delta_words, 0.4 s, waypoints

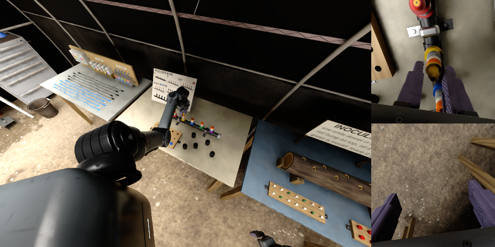R 342 794 -141, 0 100 0, -29 0 96, 94. L -20 766 640, 0 100 0, 76 0 65, 28. Base. Head 73 55. Camera 1720, 0 82 58, 100 0 0

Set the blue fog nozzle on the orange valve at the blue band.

R right 0 L left 13 up 47 near 32 cw 15 B500500500
